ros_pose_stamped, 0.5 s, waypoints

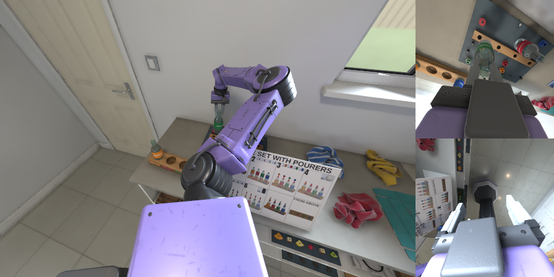R 484 -73 433, 0 0 -100, 0 -100 0, 94. L 181 734 237, 1 1 -100, 99 -12 1, 26. Base. Head 85 46. Camera 58 81 703, 6 69 -72, 100 -9 0
right_pose: {position: {x: 0.4836, y: -0.0729, z: 0.4327}, orientation: {x: 1.000, y: -0.001, z: 0.000, w: 0.000}}
right_gripper: {position: 0.0940}
left_pose: {position: {x: 0.1812, y: 0.7341, z: 0.2370}, orientation: {x: 0.749, y: 0.663, z: 0.005, w: 0.000}}
left_gripper: {position: 0.0255}
base: {forward: 0.0000, left: 0.0000, turn_left: 0.000}
head: {pan: 1.483, tilt: 0.798}

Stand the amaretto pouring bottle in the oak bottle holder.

right_pose: {position: {x: 0.4834, y: -0.0728, z: 0.4327}, orientation: {x: 1.000, y: -0.001, z: 0.000, w: 0.000}}
left_pose: {position: {x: 0.0817, y: 0.6405, z: 0.2527}, orientation: {x: 0.742, y: 0.670, z: -0.002, w: 0.000}}
left_gripper: {position: 0.0154}
base: {forward: 0.0001, left: 0.0000, turn_left: 0.000}
head: {pan: 1.481, tilt: 0.798}
